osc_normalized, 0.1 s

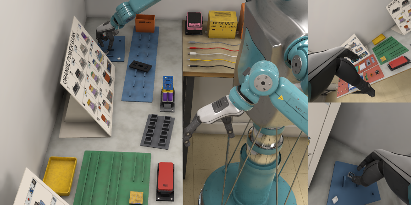R 611 -490 868, 0 0 -100, 79 -62 0, 12, tips 15 28 125, 15 66 125, 7 43 74. L 393 409 1179, 0 0 -100, -100 0 0, 96, tips 15 12 123, 21 -106 124, 4 -106 125. Base. Camera 664 1145 1997, -12 -73 -67, -99 16 1

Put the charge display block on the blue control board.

[0.004, -0.003, -0.018, -0.002, -0.002, 0.042, 0.74, 0.000, 0.000, 0.000, 0.000, 0.000, 0.000, 0.000, 0.000, 0.000, 0.000, 0.000, 0.000, 0.000, 0.000, 0.000, -1.00, 0.000, 0.000, 0.000, 0.000, 0.000, 0.000, 0.000, 0.000, 0.000, 0.000, 0.000, 0.000]
